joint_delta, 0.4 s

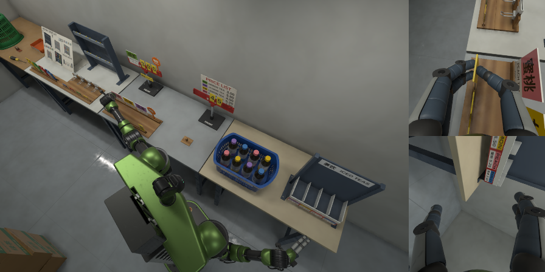R joints 50 8 134 6 -109 -48, 465 -536 109, 90 -20 -39, 43 30 85, 126, tips 0 -75 146, 12 74 147, -12 74 147. L joints 90 61 49 23 -61 94, 74 1068 137, -33 61 -72, 91 40 -7, 0, tips 0 6 144, 12 -9 146, -12 -8 146. Torso joints 366. Base. Camera 4 -285 1442, 32 41 -86, 78 -62 -1

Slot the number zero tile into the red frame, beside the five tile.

Ri500500500m500500500 L424463685376432608501t500487493i500511495m500511495 B500500500
